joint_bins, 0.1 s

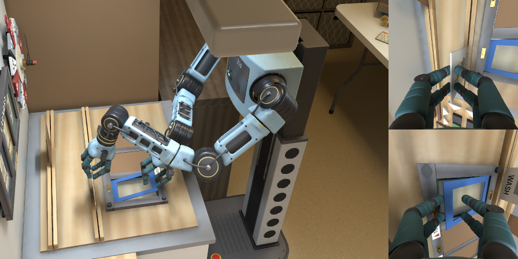R joints 39 -13 -70 78 8 -95 72, 434 137 58, 43 -1 -90, 90 -1 43, 30, tips 19 -23 131, 19 23 131, -19 23 131, -19 -23 130. L joints 49 14 -33 79 26 -94 28, 629 155 153, 38 0 -93, -93 0 -38, 0, tips 19 8 130, 19 -6 131, -19 -7 131, -19 8 131. Torso joints 708. Base. Camera 628 1214 1233, -22 -72 -65, -97 24 6

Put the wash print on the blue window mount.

127 128 128 132 128 124 129 68 128 128 128 128 128 128 128 128 128 128 128 128 128 128 128 128 128 128 128 0 128 128 128 128 128 128 128 128 128 128 128 128 128 128 128 128
